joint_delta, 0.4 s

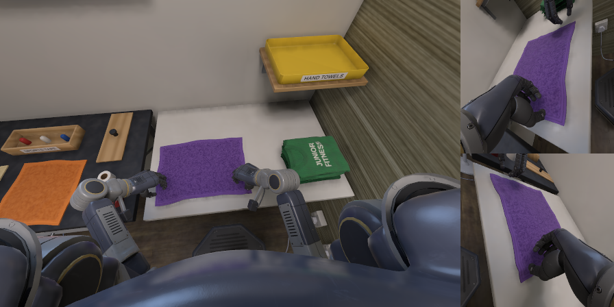R joints 3 -21 -11 118 20 -67 -42, 320 -80 863, 2 1 -100, 71 70 2, 28, tips 15 26 124, 21 68 125, 4 70 125, -12 69 121, -28 72 110. L joints -4 -9 39 107 44 -94 -78, 329 259 862, 1 -2 -100, -64 76 -2, 26, tips 15 -28 123, 21 -69 125, 4 -70 125, -13 -70 121, -27 -71 109. Torso joints 666. Base. Head -6 60. Camera 97 -7 1511, 50 -5 -87, -11 -99 0

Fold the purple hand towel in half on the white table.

R472548452511476449542501t500499500i501501501m500500500r500500500l500500500 L500623521451432400446503t500503501i500500500m500501501r500500500l500500500 B500500500
